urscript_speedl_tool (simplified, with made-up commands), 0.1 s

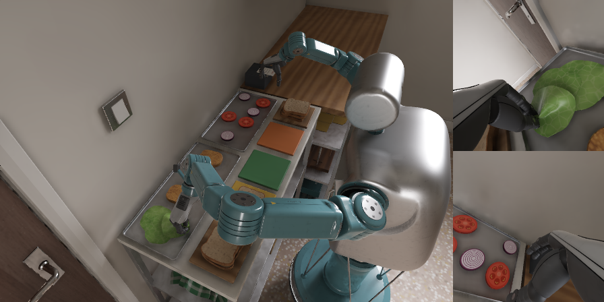R 168 719 1149, 0 100 0, -70 0 71, 78, tips 15 0 124, 21 93 126, 4 94 125. L -173 844 492, 0 100 0, 44 0 90, 0, tips 16 -40 126, 21 -54 126, 4 -51 126. Base. Camera 864, -3 71 70, 100 4 0

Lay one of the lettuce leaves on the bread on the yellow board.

right: speedl(in_tool([0.000, 0.000, 0.000, 0.00, 0.00, 0.00]), a=5)
right: rq_move(46)
right: set_thumb([0.000, 0.000, 0.000])
right: set_index([0.000, 0.000, 0.000])
right: set_middle([0.000, 0.000, 0.000])
left: speedl(in_tool([-0.001, 0.003, -0.024, 0.00, 0.00, 0.00]), a=5)
left: rq_move(255)
left: set_thumb([0.000, 0.000, 0.000])
left: set_index([0.000, 0.000, 0.000])
left: set_middle([0.000, 0.000, 0.000])
set_base([0.000, 0.000, 0.00])
